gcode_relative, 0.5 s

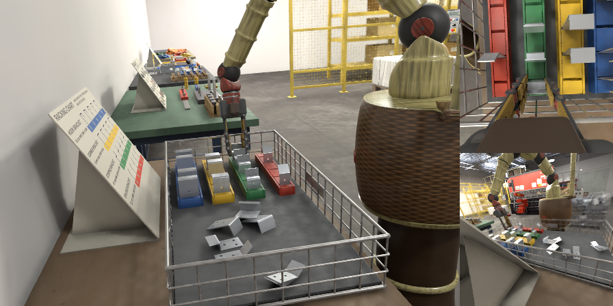R 600 -64 75, -12 27 -95, 91 40 0, 39. Base. Camera 264 1210 500, 26 -91 -31, -97 -25 -6

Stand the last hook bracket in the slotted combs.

G91 G1 X0.4 Y-0.2 Z0.3 A0.0 B0.0 C0.0 S50.2
